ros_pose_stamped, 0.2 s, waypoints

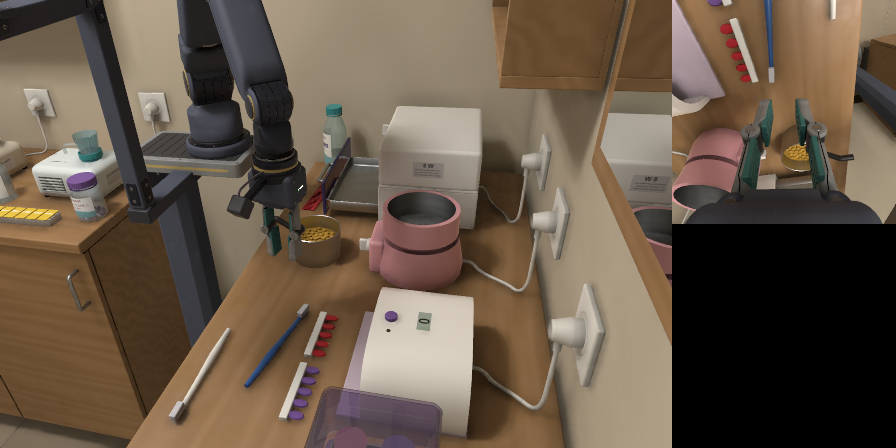R 346 -288 137, -1 1 -100, -99 17 1, 24. Camera 597 -902 568, -22 83 -51, 97 24 -4
pose: {position: {x: 0.3460, y: -0.2877, z: 0.1365}, orientation: {x: 0.643, y: -0.765, z: -0.008, w: 0.001}}
gripper: {position: 0.0243}

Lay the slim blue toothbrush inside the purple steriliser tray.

pose: {position: {x: 0.3477, y: -0.3799, z: 0.1065}, orientation: {x: 0.633, y: -0.774, z: -0.001, w: 0.002}}
